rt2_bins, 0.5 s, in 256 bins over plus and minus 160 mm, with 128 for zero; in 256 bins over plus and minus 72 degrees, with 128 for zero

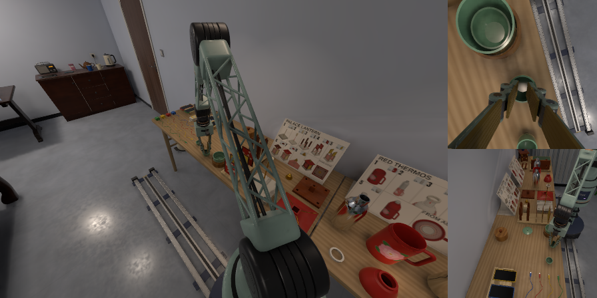R 795 -365 51, 0 0 -100, 43 90 0, 26. Camera 42 152 825, 56 -52 -64, -68 -73 0

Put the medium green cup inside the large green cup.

0 113 126 175 128 128 127 217
